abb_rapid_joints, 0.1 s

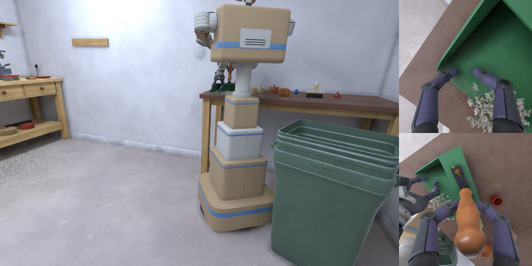R joints 108 -12 -133 55 -60 39 -137, 476 -86 1046, 1 -3 -100, 48 -88 3, 24, tips 0 -18 145, 0 23 146. L joints 80 -11 -119 70 -62 -18 -88, 417 43 879, 31 5 -95, 15 -99 0, 27, tips 0 23 146, 0 -21 146. Torso joints 618. Base. Camera -1359 620 1116, 92 -22 -32, -23 -97 2
T_ROB_R: MoveAbsJ [107.9,-12.3,-133.0,55.4,-59.7,38.6,-137.3], vmax, fine, tool0;
T_ROB_R: g_MoveTo 24.3;
T_ROB_R: Set_thumb [0.0,-18.1,145.3];
T_ROB_R: Set_index [0.0,22.8,146.3];
T_ROB_L: MoveAbsJ [80.3,-10.9,-119.2,70.0,-61.8,-18.5,-87.8], vmax, fine, tool0;
T_ROB_L: g_MoveTo 27.2;
T_ROB_L: Set_thumb [0.0,22.5,145.8];
T_ROB_L: Set_index [0.0,-21.3,146.2];
Set_torso [618.2];
Set_base [0.0,0.0,0.0];

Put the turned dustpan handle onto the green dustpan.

T_ROB_R: MoveAbsJ [104.6,-14.0,-130.0,47.1,-67.0,38.5,-118.1], vmax, fine, tool0;
T_ROB_R: g_MoveTo 9.7;
T_ROB_R: Set_thumb [0.0,8.3,132.3];
T_ROB_R: Set_index [0.0,-19.2,123.6];
T_ROB_L: MoveAbsJ [79.7,-11.5,-119.8,68.7,-61.6,-18.2,-88.3], vmax, fine, tool0;
T_ROB_L: g_MoveTo 35.0;
T_ROB_L: Set_thumb [0.0,28.5,147.2];
T_ROB_L: Set_index [0.0,-23.0,146.7];
Set_base [0.0,0.1,0.0];
